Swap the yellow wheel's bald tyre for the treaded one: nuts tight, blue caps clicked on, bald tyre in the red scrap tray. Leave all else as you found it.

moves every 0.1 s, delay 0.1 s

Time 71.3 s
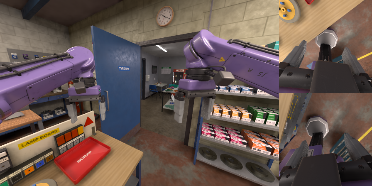C513 R544540321500600500598500521094e592528265 L451547333500600500598500521094e438528257 E488513

B504500521
R498500501 B508500533
L497503505 B511500544
L496502504 B513500554
R498500501 B515501563
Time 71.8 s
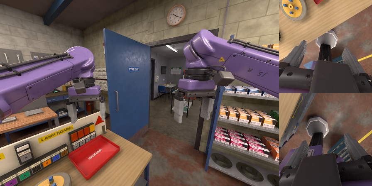C513 R544540321500600500598500521094e593528264 L451547333500600500598500521094e438528258 E488513

R498499498 L498499497 B517501570
B518501575
B519501579
B520501581
B520501581
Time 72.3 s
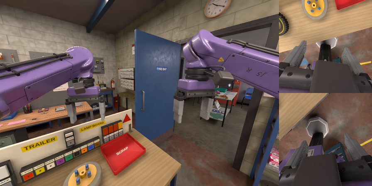C512 R544540321500600500598500521094e593528264 L451547333500600500598500521094e439528259 E488513

B519501579
B518501576
B516501570
B515501563
B513501554
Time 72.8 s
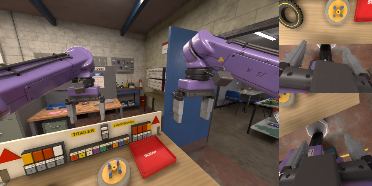C512 R544540321500600500598500521094e593528264 L451547333500600500598500521094e439528259 E488513

B511501544
R502500499 B508501532
L502499499 B505501520
hold
hold
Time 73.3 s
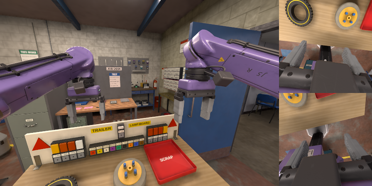C513 R544540321500600500598500521094e593528266 L451547333500600500598500521094e438528258 E488513

hold
hold
hold
R499500500
L500500500
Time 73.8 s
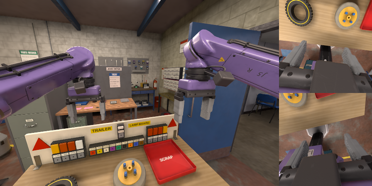C512 R544540321500600500598500521094e592528267 L451547333500600500598500521094e437528258 E488513

hold
hold
hold
hold
B500500500 E500501
E505516
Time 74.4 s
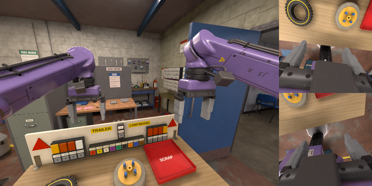C512 R544540321500600500598500521094e592528267 L451547333500600500598500521094e438528258 E488513

E514545
E525578
E532603
E534610
E530597
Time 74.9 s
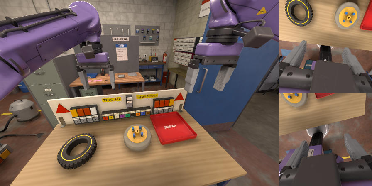C531 R554532317500600500599500511094e596520258 L462539338500600500599500511094e441520265 E494531

E521566
hold
hold
hold
hold
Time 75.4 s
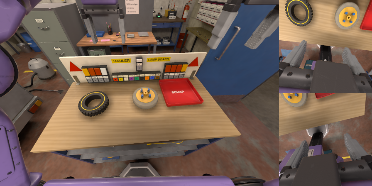C548 R562526314500600500600500501094e598514252 L473533344500600500600500502094e445514273 E499548

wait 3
L500503501
L500511503498499499500
L500524506495498497500e490505509
L501540509492497495500e483509515
L503556511490497494500e476513519
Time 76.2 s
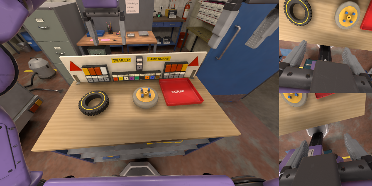C548 R562526314500600500600500501094e598514252 L473536345501600498600499502094e444515275 E499548

L506569510488497492500e471518523
L509578508489497489500e464523525
L513581505490496486500e458529525
L517580502493495482500e453535523
L520575500496494479500e449540520
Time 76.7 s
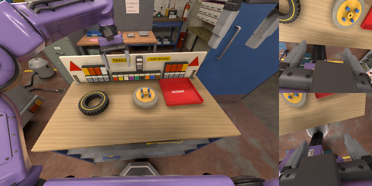C548 R562526314500600500600500501094e598514252 L476568349516597481599486509094e430524285 E499548

L521567499500493476500e446544514
L521557499503491474500e445547508
L520546500506489473500e445550501
L518534502509487473500e448550495
L513522504512486473500e450550488
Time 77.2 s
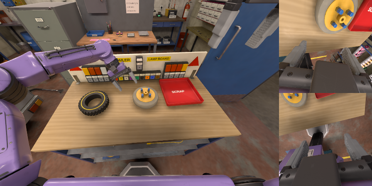C548 R562526314500600500600500501094e598514252 L485596349547586482588456519094e407543291 E499548

L507511505514485474500e453547481
L501502507515484476500e459541477
L496495508515484479500e464536474
L491491508514485482500e470530474
L488489506512487484500e476524476
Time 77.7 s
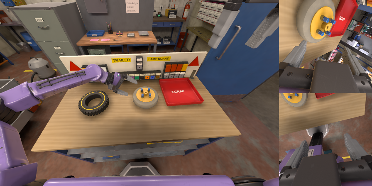C548 R562525314500600500600500501094e598514252 L489603351580558515555419522094e387563283 E499548

L488489505511489487500e481518478
L489490504508491491500e486512482
L492493503506493494500
hold
L499499500
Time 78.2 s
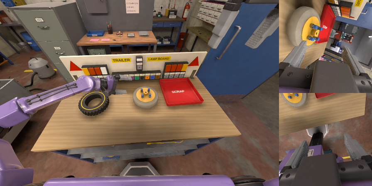C548 R562525314500600500600500501094e598514252 L484598354584539537536408516094e378571274 E499548

hold
hold
R493513506500498500500 L504506501
R485527513500495500494 L507512503500500500478
R478543522500492500500 L511518505
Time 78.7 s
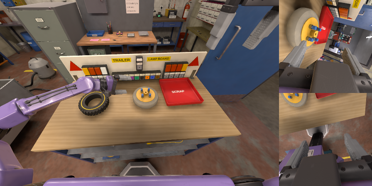C548 R560528315500600500600500503094e599514253 L484599354584538538534407515094e378572274 E499548

R473553528500491500492e513527541 L512520507500500500461
R470558530500490500500e509529544 L512520506
R468559529500489501491e503530543 L511519505500500500475
R468559529500489501500e498529540 L510518504
R468560529500489501491e493528538 L511519504500500500479
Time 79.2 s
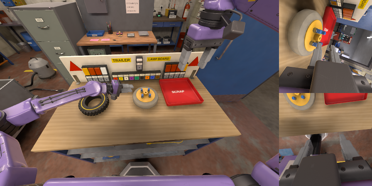C548 R548552327500600500598500518070e603526270 L489608356584538538534407515022e381574278 E499548

R468560530501490500500e490528537 L513521506
R468560530501490500491e486528536 L515525507
R468560530501489501500e483528534 L515524507
R468560529500489501490e480530533 L513521506
R468560529500489501500e477532532 L508513504
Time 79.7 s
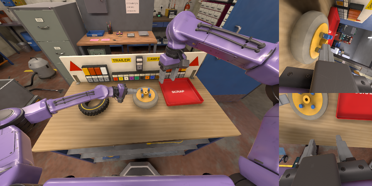C548 R533580341500600500594500534042e598539287 L495618359584538538534407515000e386579284 E499548

R468559529501489500491e474533530
R471556527501490500500e474532526
R475551523501491500493e477530521 L500500499
R483542515
R491534509501497500500
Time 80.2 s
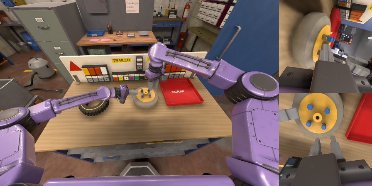C548 R520605353500600499588500548026e587553300 L497621360584538538534407515000e389581286 E499548

R497527504
R499523501
R500514500
R500507500
hold
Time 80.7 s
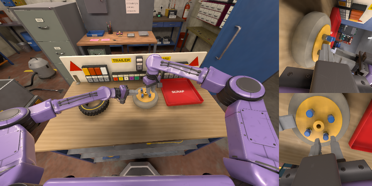C548 R519616354500600500587500549026e584559303 L497621360584538538534407515000e388581286 E499548

hold
hold
R500506500 L500506500
R501513500e502510501 L500513500
R501519499 L501515500
R501519500 L501513500
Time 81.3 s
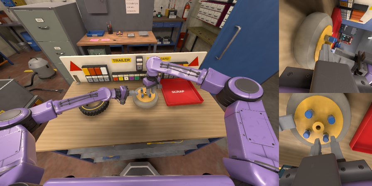C548 R519618355500600500587500549026e585560303 L497623360584538538534407515000e389582286 E499548

R500512500 L500510500
R500505500 L500509499
L499509499
hold
hold
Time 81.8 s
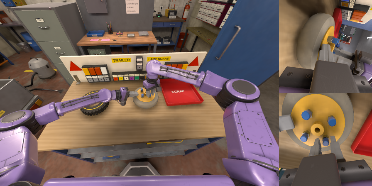C548 R519623355500600500587500549026e585563304 L497625360585536539533407514000e389586286 E499548

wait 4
R500501502
hold
hold
hold
R500500501500500500473
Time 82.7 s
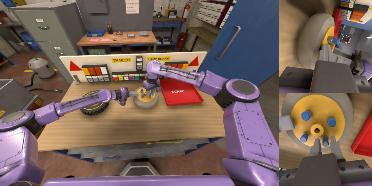C548 R519623355500600500587500549026e585563304 L497625360585536539533407514000e389586286 E499548

hold
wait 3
R500497501
R500493501
R500489501
R500484501
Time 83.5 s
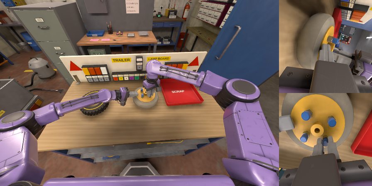C548 R519623355500600500587500549015e585562303 L497625360585536539532407514000e389586286 E499548

R500476501
R503478498e503491497
R514481489e517492492
R528486477e534493484
R542493464e549495475
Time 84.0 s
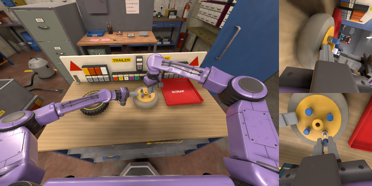C548 R521614353500600501587499549015e587558302 L497625360585535539532406514000e389586286 E499548

R551497457e557499466
R555501453498500500500e559503459
R556501451e556506454
R556502451e553509448
R556505452e548514444
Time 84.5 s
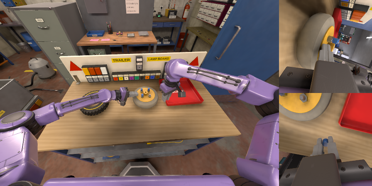C548 R542612334499600501587500549015e611558286 L497625360585536539533407514000e389586286 E499548

R551518455
R544533462
R529550475
R515560487
R504555496
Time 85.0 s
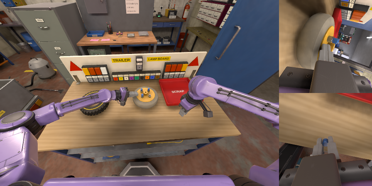C548 R563622316500600500587500549015e629567263 L497625360585536539533407514000e389586286 E499548

R500542500
R500529501
R500520501
R500512501
R500505501
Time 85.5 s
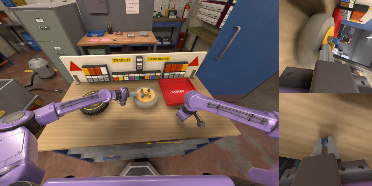C548 R565640314500600500587500549015e629572263 L497625360585536539533407514000e389586286 E499548

hold
hold
R500501501500500500511
hold
hold
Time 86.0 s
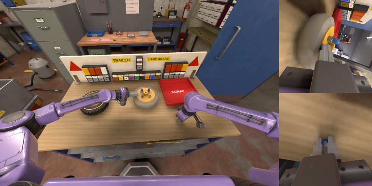C548 R565642314500600500587500549015e629572263 L497625360585536539533407514000e389586286 E499548

hold
R500494501
R500483501
R499466501
R499450502e501492497
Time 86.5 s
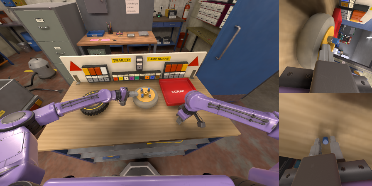C548 R565638314500600500587500549026e629572263 L497625360585536539533407514000e389586286 E499548

R493441507e496485506
R484442516e489478520
R470453528e478475538
R458471538
R450488544
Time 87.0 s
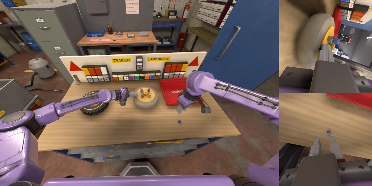C548 R558614321500600500587500549026e626564268 L497626360585536539533407514000e389586286 E499548

R447497547
R446500548e450491549
R446501549e446496545
R446502549e443499540
R446502549e440501535
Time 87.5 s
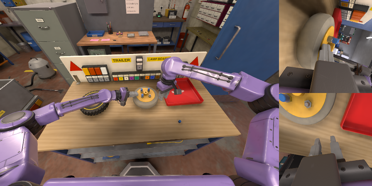C548 R534612342501600499587500549026e605557292 L497625360585536539533407514000e389586286 E499548

R446502548e437504530
R446501548e432506525
R452505544e435510519
R461509536
R473516525
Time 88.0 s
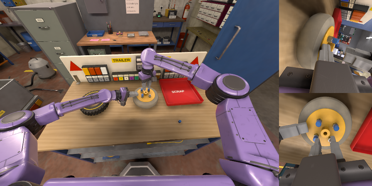C548 R510612362500600499587500549026e575559306 L497625360585536539532407514000e389586286 E499548

R485521515
R494524509
R499525505
R500520503
hold
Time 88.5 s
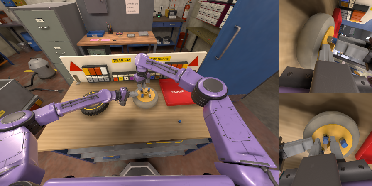C548 R505621367500600500587500549026e563564308 L497626360585536539533407514000e389586286 E499548

hold
hold
R500501501500500500474
hold
R500501501
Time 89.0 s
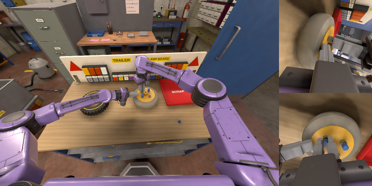C548 R505623367500600500587500549015e564565308 L497626360585536539533407514000e389586286 E499548

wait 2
R500498501
R500494501
R500490501
R500485501e500495499
R501480500e500493499
R503480499e503493499
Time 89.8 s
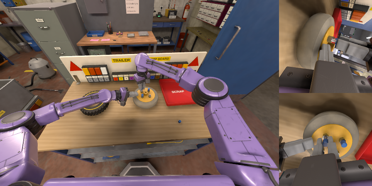C548 R505619367500600500587500549015e564564308 L497626360585536539533407514000e389586286 E499548

R514482492500503500500
R528486483500506500500
R544492472499509500500
R554497465499511500500e567490481
R559500461498513500500e569494475
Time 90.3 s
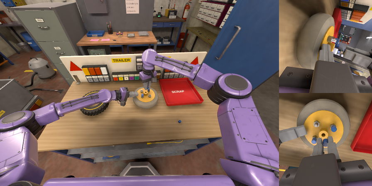C548 R513613361500600501590500544015e576558305 L497626360585536539532407514000e389586286 E499548

R561502460498513500500e566496469
R561502459498513500500e562497463
R561502459499513499500e559500458
R561502459499513499500e555504454
R559505461498513499500e550509452
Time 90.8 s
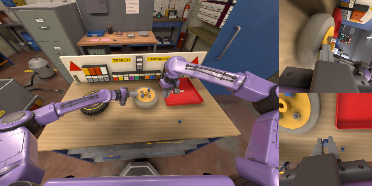C548 R543612341500600501597500523015e606556290 L497625360585536539533407514000e389586286 E499548

R554519464498512500500
R545535470499510500500
R529552480499506499500
R514559491
R504553498e502519501
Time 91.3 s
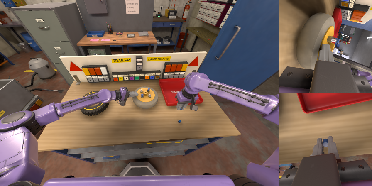C548 R563623328500600501600500508015e624564271 L497626360585536539533407514000e388586286 E499548

R501540501500500500500
R500528501
R500519501
R500512501
hold
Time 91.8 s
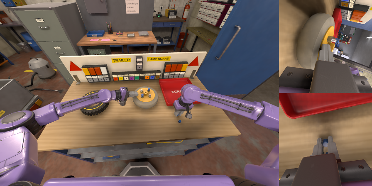C548 R564641327500600500600500508015e625569272 L497625360585536539533407514000e389586286 E499548

hold
hold
R500502501500500500511
hold
hold
hold
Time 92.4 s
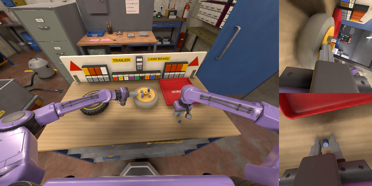C548 R564642327500600500600500508026e625570272 L497625360585536539533407514000e389586286 E499548

R499493501
R499480501
R499462502
R499445503
R491439510499502500500e493480507
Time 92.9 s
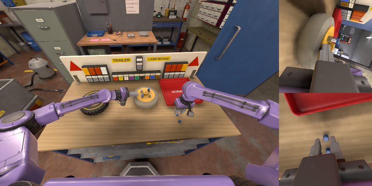C548 R564635327500600501600500508026e625568271 L497625360585536539533407514000e389586286 E499548

R478442521499506500500
R463457534499510500500
R451476544499513500500
R445491549500515500500e447482550
R443499551500516500500e442490547
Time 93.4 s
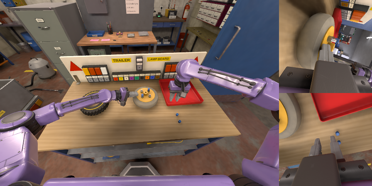C548 R550613339500600499600500495026e615557282 L497626360585536539533407514000e389586286 E499548

R443501552501516500500e437495543
R442502552501515500500e433500538
R446503549501514501500
R454508542501513501500
R467514531501510501500
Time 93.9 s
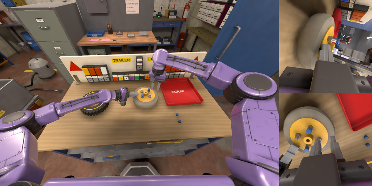C548 R527612360501600499596499474026e586554301 L497626360585536539533407514000e389586286 E499548

R480520519
R491525510
R498526505
R501522503e502511502
Re503508501
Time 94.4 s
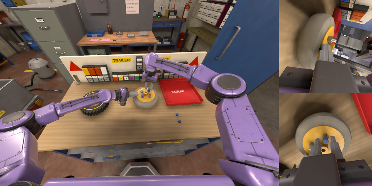C548 R518622368500600500594500465026e573558306 L497626360585536539533407514000e389586286 E499548

R500505501
hold
hold
R500501501500500500474
hold
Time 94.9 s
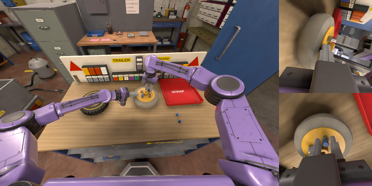C548 R518623368500600500594500465021e574560306 L497625360585536539533407514000e389586286 E499548

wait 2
R500499501
R500495501
R500492501
R500488501
R501480501
R502470500
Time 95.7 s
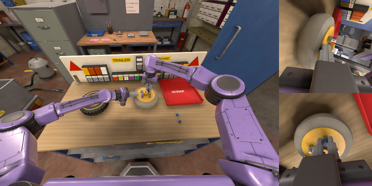C548 R518623367500600499594500465015e574560306 L497625360585536539532407515000e389586285 E499548

R507477490
R516484476e531486489
R527492459e549487482
R536497446e560489474
R540500439e562492468
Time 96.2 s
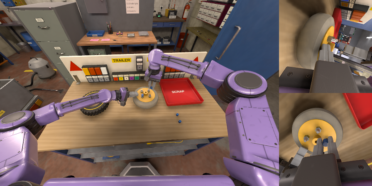C548 R523613360500600501594501465015e584553302 L497626360585536539532407514000e389586286 E499548

R541501436e560495463
R541501435e556499459
R541502435e553504455
R540510438e548513455
R537523443
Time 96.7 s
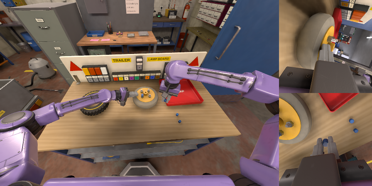C548 R541612331499600502594501465015e611551284 L497626360585536539533407514000e389586286 E499548

R528541456
R516557474
R507560489
R502551498e500519506
R500537500e500514505
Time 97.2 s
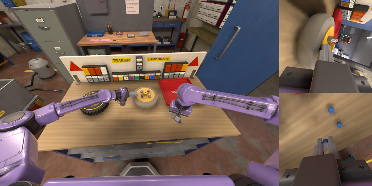C548 R552631314500600500594500465015e623561272 L497626360585536539533407514000e389586286 E499548

R500526501e498510505
R500516501e499507503
R500508501
hold
R500502501
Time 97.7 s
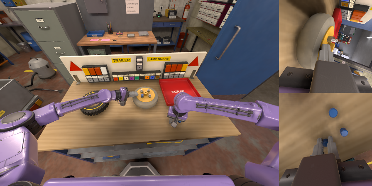C548 R552642314500600500594500465015e623566274 L497626360585536539533407514000e389586286 E499548

hold
hold
R500502501500500500511
hold
hold
hold
